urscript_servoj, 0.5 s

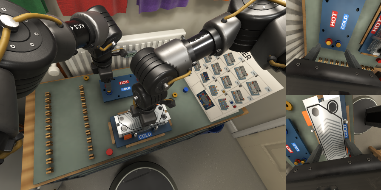R joints 89 3 -111 106 -70 -6 -78, 419 -35 121, 0 0 -100, -100 1 0, 75. L joints 91 -8 -129 50 -59 25 64, 631 57 118, 0 0 -100, -100 1 0, 78. Torso joints 817. Base. Camera 268 73 638, 42 -25 -87, -32 -94 12
servoj([1.5604, 0.0569, -1.9296, 1.8465, -1.2241, -0.1019, -1.3573]) # right
rq_move(81) # right
servoj([1.5968, -0.1342, -2.2565, 0.8686, -1.0248, 0.4428, 1.1087]) # left
rq_move(74) # left
set_torso([0.817])
set_base([0.000, 0.000, 0.0000])

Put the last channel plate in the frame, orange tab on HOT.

servoj([1.4960, 0.0472, -1.9694, 1.7877, -1.1904, -0.1538, -1.4053]) # right
rq_move(101) # right
servoj([1.5970, -0.1345, -2.2568, 0.8685, -1.0255, 0.4437, 1.1094]) # left
set_base([0.000, 0.000, 0.0002])
